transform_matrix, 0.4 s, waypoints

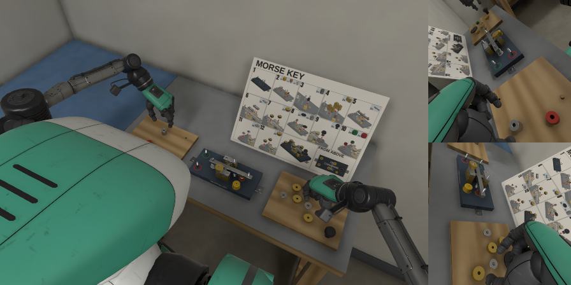R 441 -284 101, 0 1 -100, 63 78 1, 20, tips 15 22 124, 15 72 125, 6 43 74, -10 40 66, -22 39 60. L 541 268 78, 0 0 -100, 3 100 0, 32, tips 15 -15 124, 15 -80 126, 6 -44 74, -10 -40 66, -21 -39 59. Base. Camera -45 -220 849, 58 28 -77, 44 -90 1
right matrix: -0.779 0.627 0.002 0.441 0.627 0.779 0.006 -0.284 0.002 0.006 -1.000 0.101; gripper: 0.020; thumb: 0.015 0.022 0.124; index: 0.015 0.072 0.125; middle: 0.006 0.043 0.074; ring: -0.010 0.040 0.066; little: -0.022 0.039 0.060
left matrix: -1.000 0.031 -0.003 0.541 0.031 1.000 0.000 0.268 0.003 0.000 -1.000 0.078; gripper: 0.032; thumb: 0.015 -0.015 0.124; index: 0.015 -0.080 0.126; middle: 0.006 -0.044 0.074; ring: -0.010 -0.040 0.066; little: -0.021 -0.039 0.059
base: 0.000 0.000 0.000

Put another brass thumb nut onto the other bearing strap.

right matrix: -0.779 0.627 0.000 0.441 0.627 0.779 0.002 -0.290 0.001 0.002 -1.000 0.031; index: 0.015 0.071 0.125; ring: -0.010 0.040 0.065
left thumb: 0.015 -0.014 0.124
